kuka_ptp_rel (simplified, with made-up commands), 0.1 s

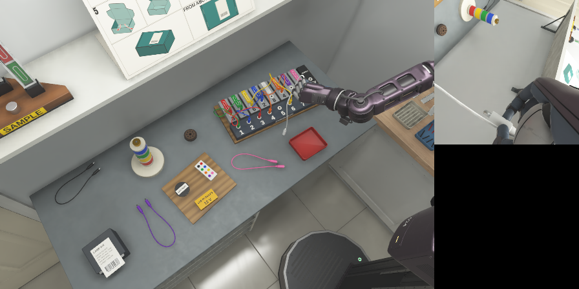R joints 134 39 -130 117 35 -57 27, 593 -162 452, 72 -58 -38, 63 78 0, 1, tips 15 28 90, 16 45 92, 6 38 52, -9 36 47, -19 36 43. Torso joints 849. Base. Camera 410 440 1261, 28 -31 -91, -77 -64 -2

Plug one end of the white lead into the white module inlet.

GRIP(0.0)
SET_thumb({thumb_x -0.9, thumb_y -0.1, thumb_z 0.4})
